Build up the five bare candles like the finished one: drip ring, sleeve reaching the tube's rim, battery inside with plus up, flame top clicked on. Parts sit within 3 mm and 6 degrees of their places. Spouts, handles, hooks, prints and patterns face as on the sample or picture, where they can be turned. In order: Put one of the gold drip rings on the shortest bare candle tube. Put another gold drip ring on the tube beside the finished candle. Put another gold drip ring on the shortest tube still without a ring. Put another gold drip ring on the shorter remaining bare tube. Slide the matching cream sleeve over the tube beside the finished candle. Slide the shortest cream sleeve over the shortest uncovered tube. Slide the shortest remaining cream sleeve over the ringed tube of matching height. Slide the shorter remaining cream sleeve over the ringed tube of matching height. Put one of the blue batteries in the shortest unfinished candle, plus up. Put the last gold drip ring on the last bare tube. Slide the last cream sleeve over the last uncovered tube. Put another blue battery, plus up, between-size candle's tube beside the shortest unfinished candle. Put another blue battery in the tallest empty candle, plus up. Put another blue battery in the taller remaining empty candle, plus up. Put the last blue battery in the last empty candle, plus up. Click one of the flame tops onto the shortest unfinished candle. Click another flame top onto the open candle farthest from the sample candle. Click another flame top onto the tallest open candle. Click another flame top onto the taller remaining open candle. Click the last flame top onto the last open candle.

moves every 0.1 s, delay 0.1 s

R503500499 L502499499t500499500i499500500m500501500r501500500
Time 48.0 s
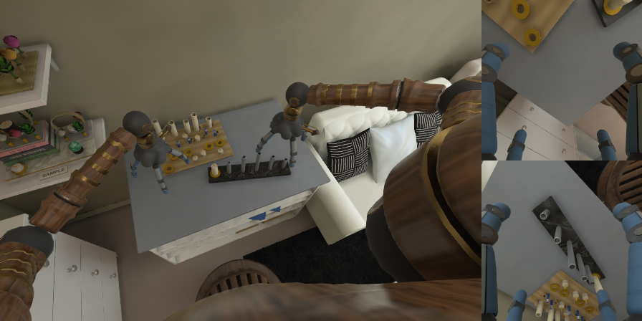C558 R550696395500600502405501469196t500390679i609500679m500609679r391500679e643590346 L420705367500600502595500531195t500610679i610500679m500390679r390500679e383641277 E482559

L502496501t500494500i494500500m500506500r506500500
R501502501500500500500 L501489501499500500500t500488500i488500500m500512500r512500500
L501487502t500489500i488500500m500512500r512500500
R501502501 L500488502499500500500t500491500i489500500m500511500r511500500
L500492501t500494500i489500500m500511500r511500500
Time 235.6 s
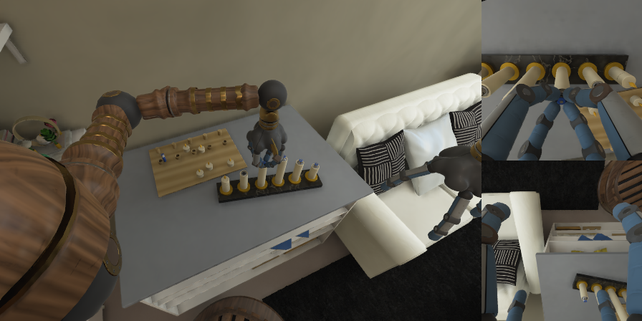C550 R626633327501600501407501538196t500390679i609500679m500609679r391500679e667552230 L518657380500600500443500418015t500517678i518500678m500482678r483500678e414592370 E522550

L478483506t500505501
L463487511e471491492
L455495513
L452503514
L452508515e465503482
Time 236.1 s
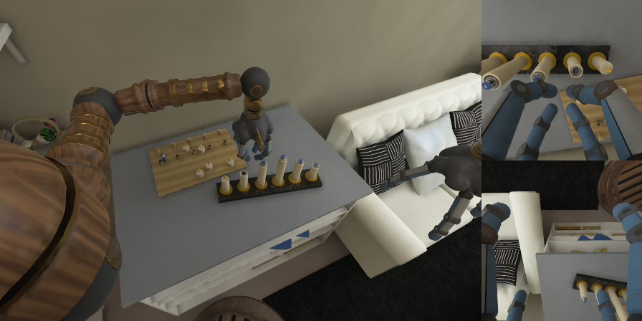C550 R626633327501600501407501538196t500390679i609500679m500609679r391500679e667552230 L504651385500600500443500418027t500523679i524500679m500476678r477500679e401589366 E522550

L453510515e466502481
L454511514e468503480
L453511514e471502480
L453511514e472502479
L453510514e474502479
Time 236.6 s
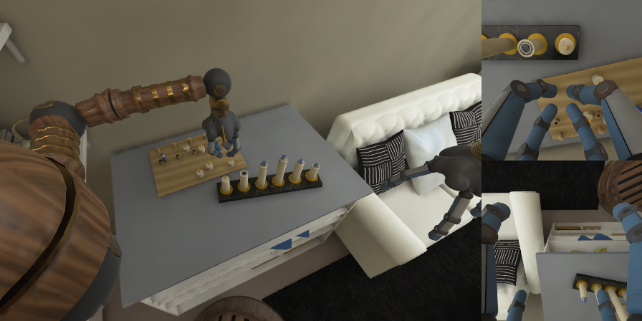C550 R627633327501600501407501538196t500390679i609500679m500609679r391500679e667552231 L475657395500600500442500418027t500523679i524500679m500476678r477500679e377591351 E522550

L453511514e477502480
L454511514e478501480
L454510514
L454510514
L454510513
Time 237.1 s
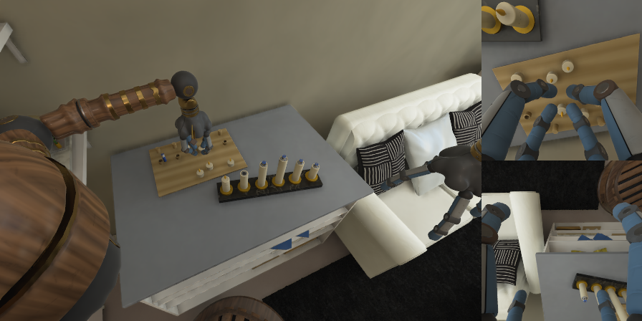C550 R627633327501600501407501538196t500390679i609500679m500609679r391500679e667552231 L452663402501600500442500418027t500523679i524500679m500476678r477500679e366592341 E522550

L454510513e486499484
L454511514e488498486
L454511514e490499488
L455512514
L456512513
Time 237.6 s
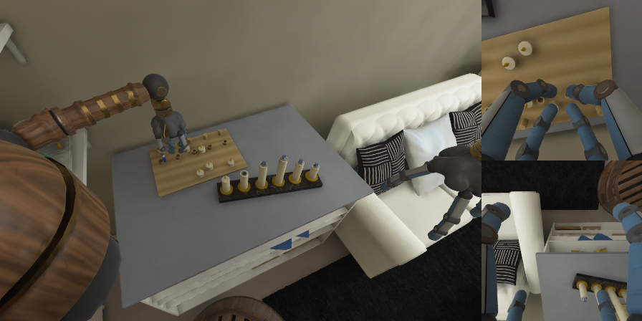C550 R627633327501600501407501538196t500390679i609500679m500609679r391500679e668552231 L426670411501600499442500418027t500523679i524500679m500476678r477500679e358592331 E522550

L462514511
L471514508
L482512505
L492509502e502502502
L498505500e502499503
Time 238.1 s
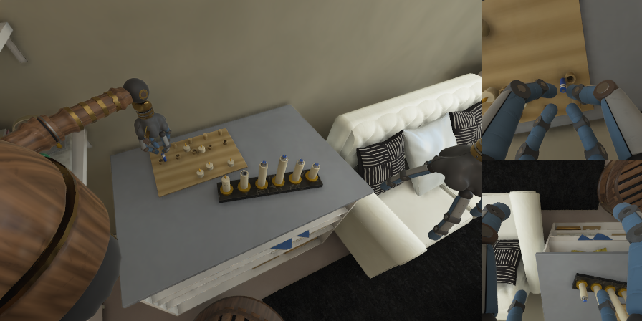C550 R627633327501600501407501538196t500390679i609500679m500609679r391500679e668552231 L408678417501600500442500418027t500523679i524500679m500476678r477500679e356595326 E522550

hold
hold
hold
hold
hold
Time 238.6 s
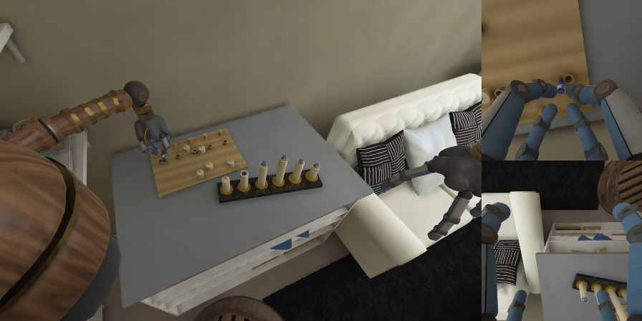C550 R627633327501600501407501538196t500390679i609500679m500609679r391500679e668552231 L407679417500600500443500418027t500523679i524500679m500476678r477500679e356595326 E522550

hold
L502498498
hold
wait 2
L500506499
L500513499
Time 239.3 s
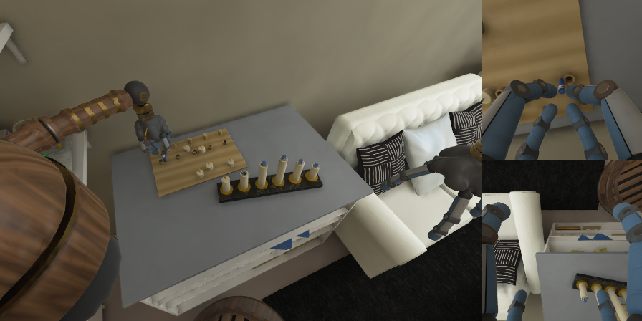C550 R627633327501600501407501538196t500390679i609500679m500609679r391500679e668552231 L407679417500600500443500418027t500523679i524500679m500476678r477500679e356595326 E522550

L500517499
L500516499t500497500i498500500m500502500r503500500
L500512499t500495500i496500500m500504500r505500500
L500508499t500495500i496500500
Lt500495500i495500500m500504500r505500500
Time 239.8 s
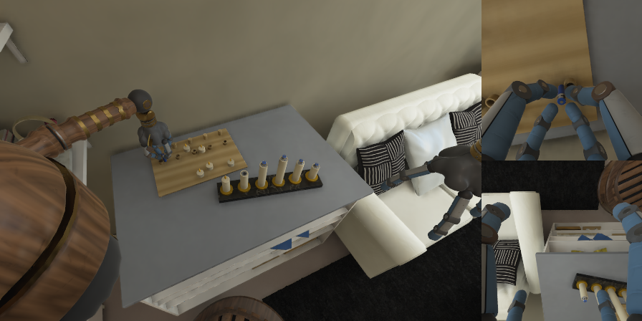C550 R627633327501600501407501538196t500390679i609500679m500609679r391500679e668552231 L407688417500600500443500418022t500520679i522500679m500478679r480500679e357600326 E522550

Lt500495500i495500500m500504500r505500500
Lt500495500i495500500m500504500r505500500
Lt500495500i495500500m500505500r506500500
Lt500494500i495500500m500505500r506500500
Lt500497498i497500498m500503498r504500498
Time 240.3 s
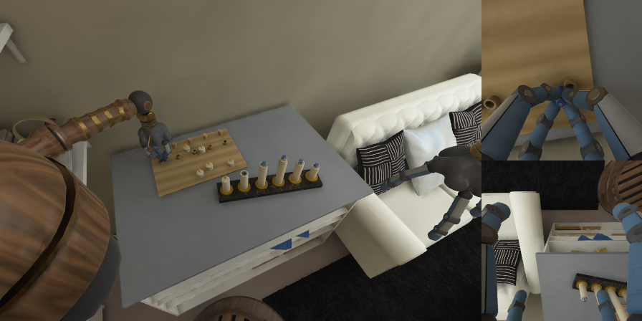C550 R627633327501600501407501538196t500390679i609500679m500609679r391500679e668552231 L407688417500600500443500418011t500514680i516500680m500483679r485500680e357600326 E522550

Lt500493495i490500494m500510494r510500493
Lt500489492i484500489m500516489r516500488
L501498499t500488492i482500489m500518489r518500488
L501491499r517500490
L502482498e499491504
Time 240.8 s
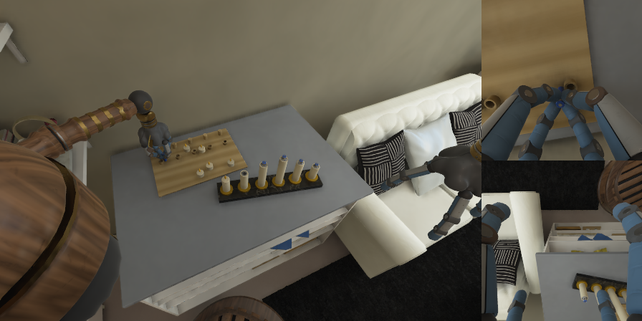C550 R627633327501600501407501538196t500390679i609500679m500609679r391500679e668552231 L407687417500600500442500418008t500512678i515500678m500484678r487500678e357600326 E522550

L508473495e497484504
L518467491t500489494
L529469487
L538475483
L543480481e508495513
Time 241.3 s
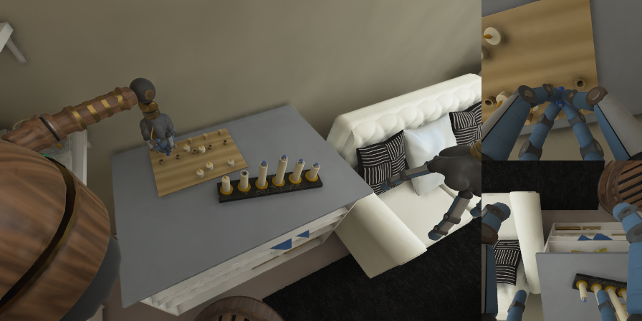C550 R627633327501600501407501538196t500390679i609500679m500609679r391500679e668552231 L419672412500600500443500418008t500512678i515501678m500484678r487500678e356593328 E522550

L544484481e510496515
L545487480e512500516
L545488480e514500518
L545488480e516501519
L545487480e517499520
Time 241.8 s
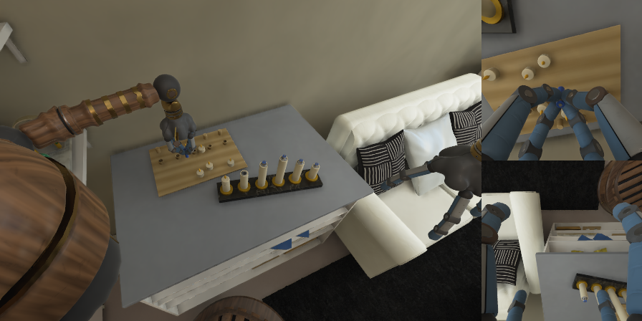C550 R627633327501600501407501538196t500390679i609500679m500609679r391500679e668552231 L444664401500600500443500418008t500512678i515501678m500484678r487500678e362592336 E522550

L545487480
L544488480
L544488480
L544488480e526499524
L545488480e530496526
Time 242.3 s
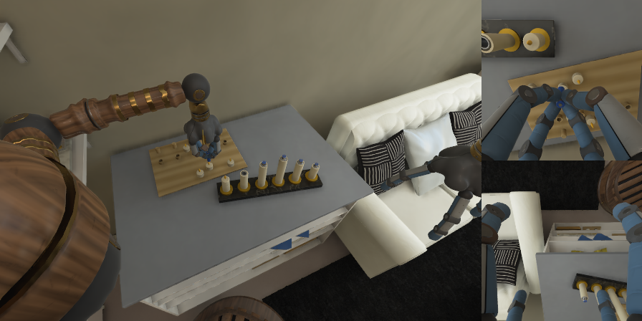C550 R627633327501600501407501538196t500390679i609500679m500609679r391500679e667552231 L469658390500600500443500418008t500512678i515501678m500484678r487500678e374592348 E522550

L545488480e531498525
L544489480e533500524
L543491481e535500523
L538494483e532501519
L531498485e529502515
